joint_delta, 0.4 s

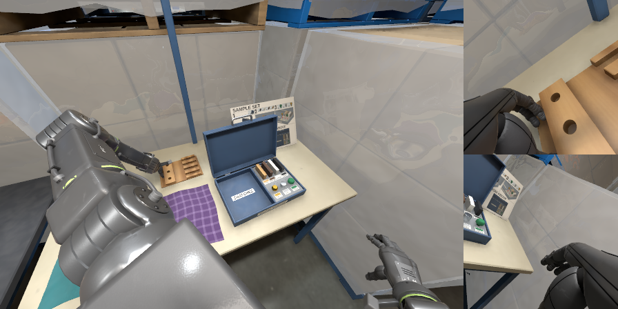R joints 0 37 -22 137 12 -61 26, 447 -140 1004, 37 11 -92, 87 31 39, 81, tips 13 -10 103, 18 89 104, 3 90 105, -11 90 102, -24 88 86. L joints 27 94 -93 82 19 -24 138, 236 696 842, 7 -2 -100, -26 -96 0, 43, tips 12 -12 105, 20 -67 105, 5 -67 105, -8 -34 55, -18 -33 50. Torso joints 817. Base. Head 43 44. Camera 111 58 1491, 52 49 -70, 69 -73 0

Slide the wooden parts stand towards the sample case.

Rt500500500r500500500l500500500 L525465560509595432367499t501499500i500501500m500500500r500500500l500500500 B500500500
